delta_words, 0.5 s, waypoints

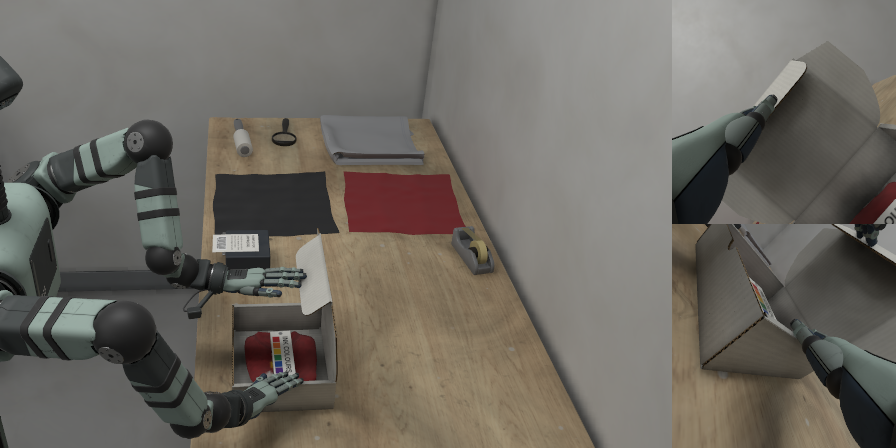R -69 1131 1036, 23 94 26, 58 -35 73, 26, tips 47 87 63, 22 120 82, 3 130 84, -15 125 78. L -63 989 1194, 68 73 -2, -73 68 3, 24, tips 47 -87 62, 22 -118 84, 4 -131 84, -15 -122 81. Base. Camera 2041, 3 55 84, 100 -6 0

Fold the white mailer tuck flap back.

R down 2 near 2 tipnear 1 tipleft 2 close 3t500500500m500497503r501489512 L left 3 up 12 away 1 tipleft 4 close 2t500500500i500497497m498506504r500503503 B500500500
